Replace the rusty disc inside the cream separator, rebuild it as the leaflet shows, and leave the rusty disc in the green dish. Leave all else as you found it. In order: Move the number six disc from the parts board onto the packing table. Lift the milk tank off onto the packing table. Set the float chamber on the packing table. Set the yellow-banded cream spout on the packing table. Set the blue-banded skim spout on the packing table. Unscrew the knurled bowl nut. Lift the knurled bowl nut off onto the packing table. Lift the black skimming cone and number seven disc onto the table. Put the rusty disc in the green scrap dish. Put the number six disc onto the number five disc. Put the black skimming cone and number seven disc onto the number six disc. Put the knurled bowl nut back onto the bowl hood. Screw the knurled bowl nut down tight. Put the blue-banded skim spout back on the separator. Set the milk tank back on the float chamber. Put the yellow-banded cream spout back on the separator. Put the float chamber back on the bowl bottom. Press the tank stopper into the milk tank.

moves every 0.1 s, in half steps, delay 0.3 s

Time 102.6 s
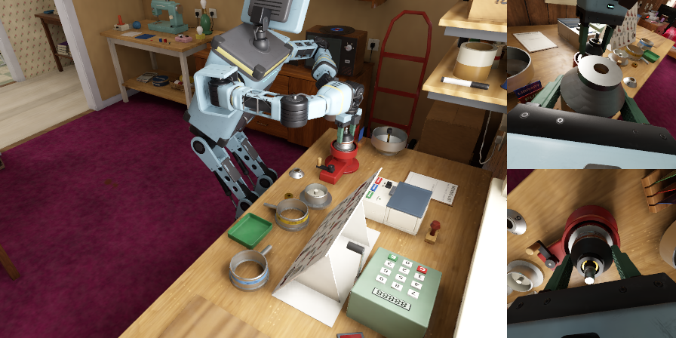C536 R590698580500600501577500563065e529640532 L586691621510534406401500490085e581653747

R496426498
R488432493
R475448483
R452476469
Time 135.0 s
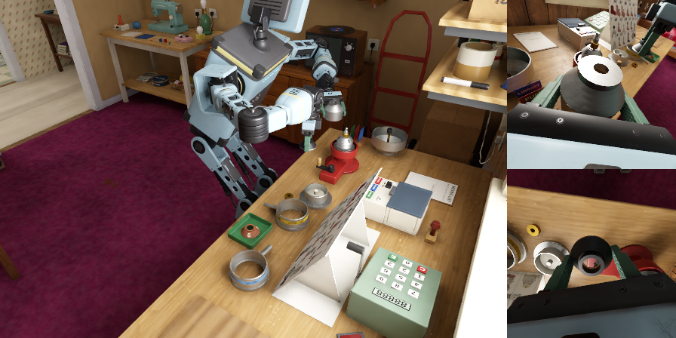C536 R548691561500600500526500597066e493638504 L586691621510534406401500490085e581653747

R578450536500530500500
R591470531500532500500
R597492527500532500500
R601508524499530497500
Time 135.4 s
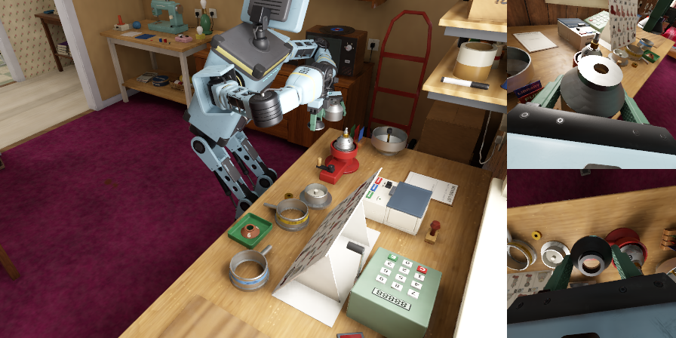C536 R558674570500600500548500588066e504628511 L586691621510534406401500490085e581653747

R594526525499530497500e561508557
R583538525499528497500e552510555
R559540519499522497500
R534534512499514497500
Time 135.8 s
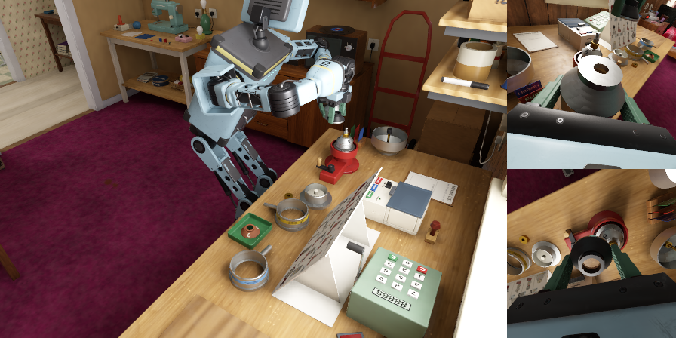C536 R579673576499600500567500574066e519626523 L586691621510534406401500490085e581653747

R514522504
R502508501500502500500
hold
hold
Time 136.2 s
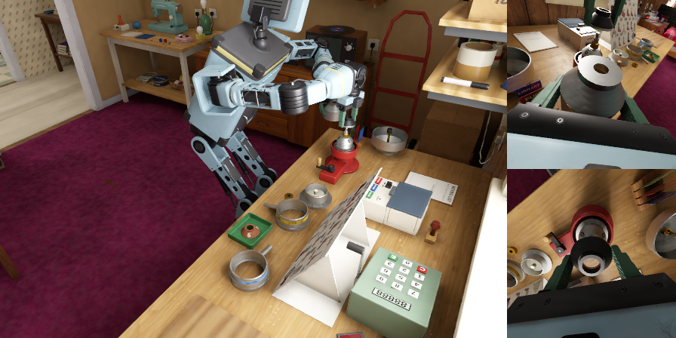C536 R589680580500600500577500563066e528628532 L586691621510534406401500490085e581653747

R500524500
R498550499
R499562497
R501558498
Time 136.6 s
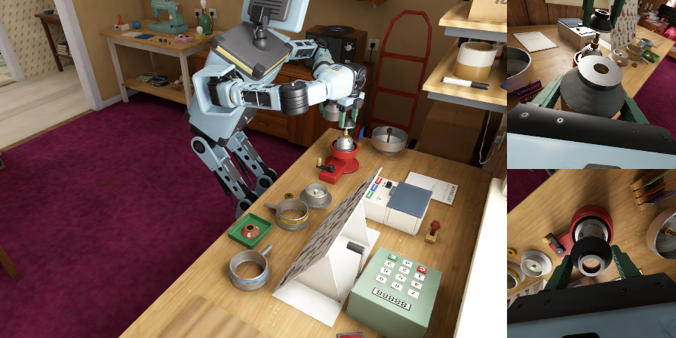C536 R590681580500600500578500563066e528629533 L586691621510534406401500490085e581653747

R499546502e499516497
R499532502
R500522500
R500516500
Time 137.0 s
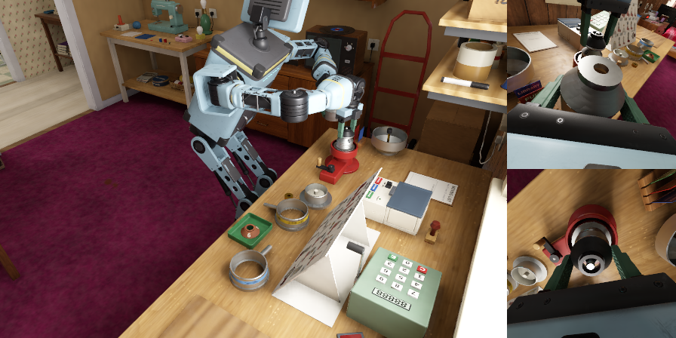C536 R590693580499600500578500563066e528636532 L586691620510534406401500490085e581653747

R500508500
hold
hold
R500502500500500500514
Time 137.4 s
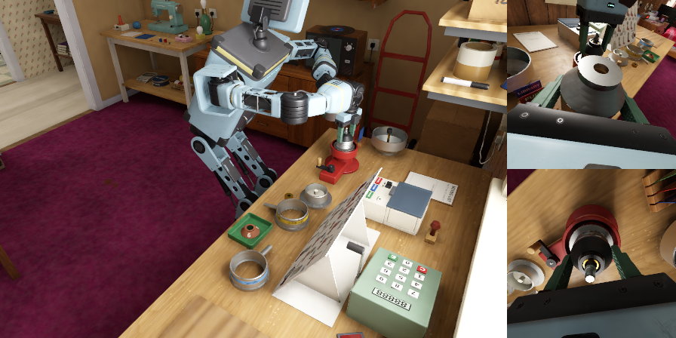C536 R590698580500600500578500563066e529637532 L586691621510534406401500490085e581653747

hold
hold
hold
R498486499
R498464499
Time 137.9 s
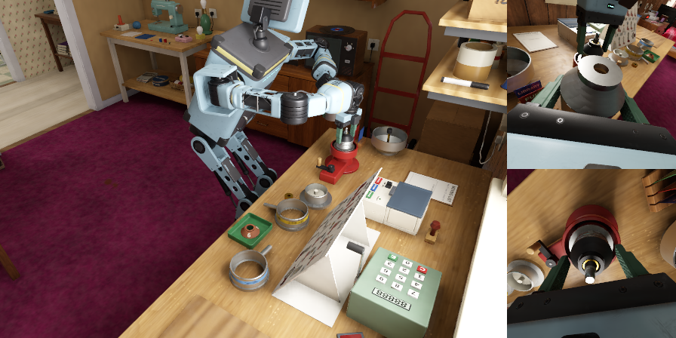C536 R590698580500600500578500563080e529638532 L586691621510534406401500490085e581653747

R498436499500498500500
R498416499500494500500
R490406489500490500470e484448491
R475410476500486500500
